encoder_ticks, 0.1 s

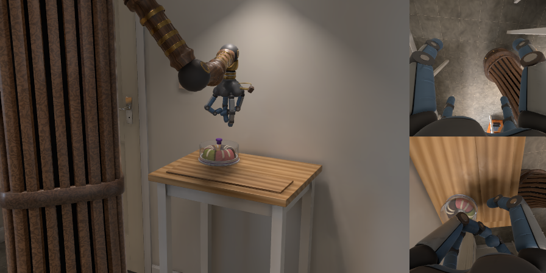R joints -44 -36 88 104 36 -100 -115, 244 -719 222, 0 0 -100, 20 98 0, 0, tips 0 27 140, 42 0 179, 0 36 126, -42 0 179. L joints -80 46 85 97 -46 -98 78, 587 -20 269, 0 0 -100, 0 -100 0, 195, tips 0 110 179, 110 0 179, 0 -110 179, -110 0 179. Torso joints 711. Camera -1621 79 670, 91 -34 -25, -35 -94 0
1544,1642,3054,3232,2463,907,744,0,0,27,140,42,0,179,0,36,126,-42,0,179,1134,2571,3020,3156,1520,928,2937,195,0,110,179,110,0,179,0,-110,179,-110,0,179,711

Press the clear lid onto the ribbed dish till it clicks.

done
